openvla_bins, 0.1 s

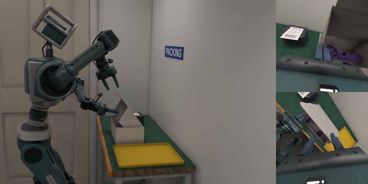R -152 -31 1689, 35 85 38, 92 -24 -32, 56. L -144 134 1869, 93 27 24, 19 19 -96, 2. Base. Camera 594, 3 -98 -17

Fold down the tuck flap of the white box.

137 126 130 121 118 129 129 128 128 128 128 128 128 1 128 128 128
